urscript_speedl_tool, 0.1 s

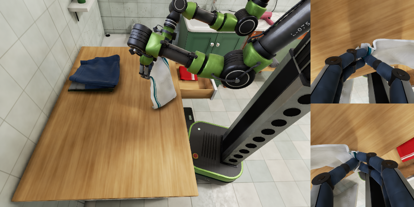R 67 519 766, -7 100 0, 48 3 88, 0, tips 0 -17 144, 12 -2 145, -12 -1 144. L -24 517 582, -5 100 0, 42 2 91, 0, tips 0 13 144, 12 -1 146, -12 -1 146. Base. Camera 1564, 3 78 62, 100 -3 0

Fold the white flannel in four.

speedl(in_tool([-0.020, 0.015, -0.085, 0.01, 0.15, -0.37]), a=5) # right
rq_move(255) # right
set_thumb([0.000, 0.000, 0.000]) # right
set_index([0.000, 0.000, 0.000]) # right
set_middle([0.000, 0.000, 0.000]) # right
speedl(in_tool([-0.079, 0.001, -0.086, 0.02, 0.06, -0.27]), a=5) # left
rq_move(255) # left
set_thumb([0.000, 0.000, 0.000]) # left
set_index([0.000, 0.000, 0.000]) # left
set_middle([0.000, 0.000, 0.000]) # left
set_base([0.000, 0.000, 0.00])
